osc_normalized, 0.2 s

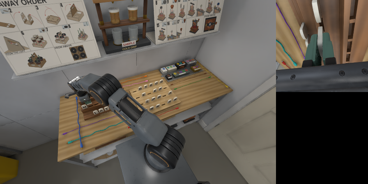R 559 306 133, 0 0 -100, 100 2 0, 7. Base. Camera 10 138 804, 57 -24 -79, -38 -92 0

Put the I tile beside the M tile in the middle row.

[-0.001, 0.002, -0.131, 0.000, 0.000, 0.000, 0.99, 0.000, 0.000, 0.000]
